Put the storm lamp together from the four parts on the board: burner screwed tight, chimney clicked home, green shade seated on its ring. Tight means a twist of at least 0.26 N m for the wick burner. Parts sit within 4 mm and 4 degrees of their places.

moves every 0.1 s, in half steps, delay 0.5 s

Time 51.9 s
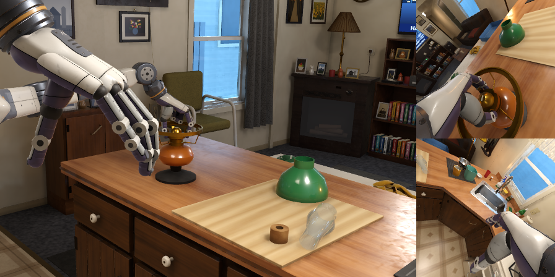C514 R469537377500600500600500502096t515488623i521606624m504606625r487607622l472604602e376507333 L476596640500600500405500470052t518488624i523420625m506421625r490457556l478458551e381563598

hold
Lt488469493i501517497
hold
Lt492477496i500513499m501511498
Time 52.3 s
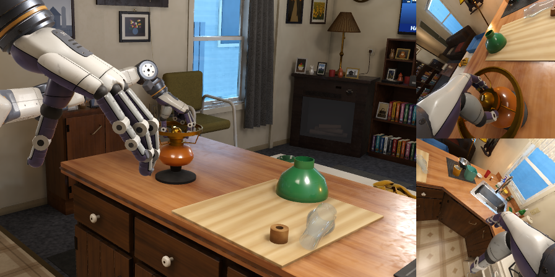C514 R469537377500600500600500502096t515488623i521606624m504606625r487607622l472604602e376507333 L476596641500600500400500500052t521488624i522420625m505421625r490457556l478458551e387564597

L500498498500502500500t498492500i500505500m500504500
L500498498500500500500t502501500i499499500m500499500
Lt502503500i499497500m500497500
L500500500t502504500i499495500m500495500
Lt498508500i501490500m501489500r500502504l501501504
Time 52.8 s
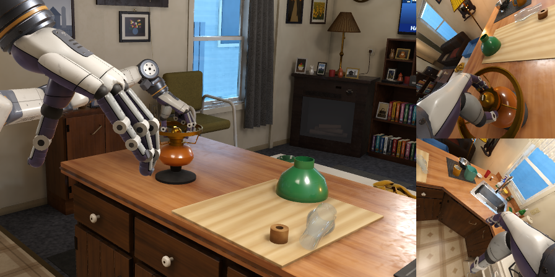C514 R469537377500600500600500502096t515488623i521606624m504606625r487607622l472604602e376507333 L476596641500600500400500507052t520488624i523420625m505422625r490457556l478458551e390564596

Lt496506500i502494500m501492500r500501503l500501503
Lt495503500i502498500r500502506l501502506
Lt496499500r500501504l500501503
L498494500r500500504l500500503
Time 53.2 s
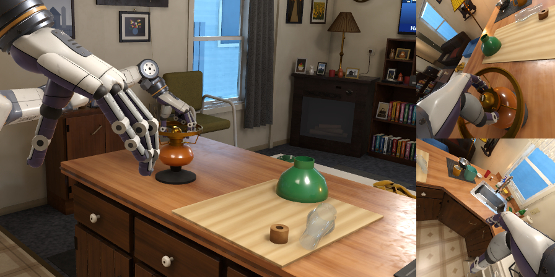C514 R469538377500600500600500502096t515488623i521606624m504606625r487607622l472604602e376507333 L476596641501600500400501507058t521491624i522417625m505419626r490457556l478458551e390564596

L498468500r500500502l500500502
L500438500r500500502
L500424500r500500502
L500426498r500500502l501500501
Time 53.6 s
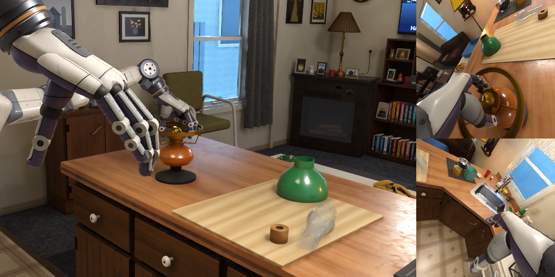C514 R469538377500600500600500502096t515488623i521606624m504606625r487607622l472604602e376507333 L476596641500600500400500507072t517497625i524410626m506410626r490459561l478460556e390565596

L500454500r500501501
L500482500r500501501
hold
hold
